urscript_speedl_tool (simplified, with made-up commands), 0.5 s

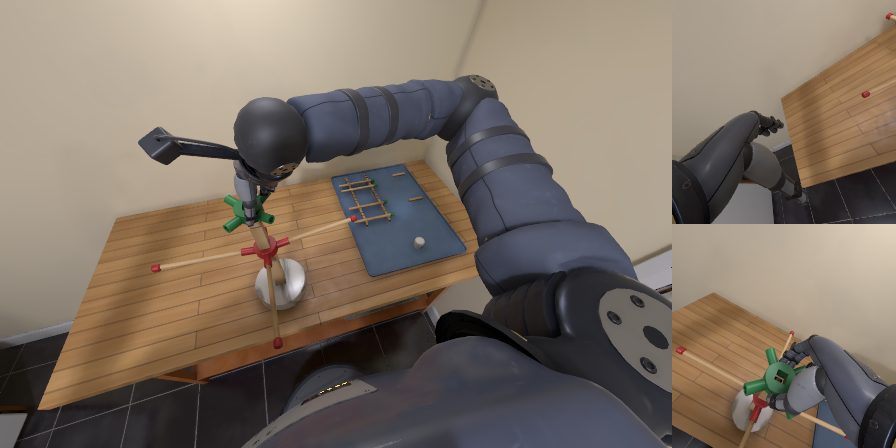R -163 309 287, -25 96 -9, -34 0 94, 46, tips 17 14 125, 21 76 126, 4 75 126, -10 40 66, -21 39 60. L -519 272 48, 0 100 0, 42 0 -91, 96, tips 15 12 123, 21 -106 124, 4 -106 125, -13 -107 122, -28 -104 102. Base. Camera 666, 0 78 62, 100 0 0

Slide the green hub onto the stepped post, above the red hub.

right: speedl(in_tool([-0.007, 0.001, 0.029, 0.00, 0.00, 0.00]), a=5)
right: rq_move(172)
right: set_thumb([0.000, 0.000, 0.000])
right: set_index([0.000, 0.000, 0.000])
right: set_middle([0.000, 0.000, 0.000])
right: set_ring([0.000, 0.000, 0.000])
right: set_little([0.000, 0.000, 0.000])
left: speedl(in_tool([0.000, 0.000, 0.000, 0.00, 0.00, 0.00]), a=5)
left: rq_move(0)
left: set_thumb([0.000, 0.000, 0.000])
left: set_index([0.000, 0.000, 0.000])
left: set_middle([0.000, 0.000, 0.000])
left: set_ring([0.000, 0.000, 0.000])
left: set_little([0.000, 0.000, 0.000])
set_base([0.000, 0.000, 0.000])
